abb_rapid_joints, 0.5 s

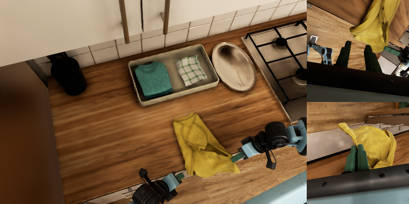R joints 139 43 -106 112 -58 56 50, 452 -78 963, -9 52 -85, -14 84 53, 2. L joints 111 68 -70 127 -76 60 -105, 444 176 991, 20 -64 -74, 23 -71 67, 30. Torso joints 368. Base. Camera 359 305 1944, 40 -13 -91, -29 -96 1
T_ROB_R: MoveAbsJ [138.7,42.5,-106.2,112.1,-58.0,56.0,49.7], vmax, fine, tool0;
T_ROB_R: g_MoveTo 2.3;
T_ROB_L: MoveAbsJ [110.5,68.1,-69.9,127.3,-75.6,60.5,-104.7], vmax, fine, tool0;
T_ROB_L: g_MoveTo 29.5;
Set_torso [367.9];
Set_base [0.0,0.0,0.0];

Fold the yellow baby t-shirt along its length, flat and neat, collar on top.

T_ROB_R: MoveAbsJ [137.0,38.3,-105.1,106.3,-57.0,56.9,47.8], vmax, fine, tool0;
T_ROB_R: g_MoveTo 2.1;
T_ROB_L: MoveAbsJ [109.8,67.9,-69.2,122.4,-73.3,61.9,-109.9], vmax, fine, tool0;
Set_base [-20.7,-15.0,-0.1];
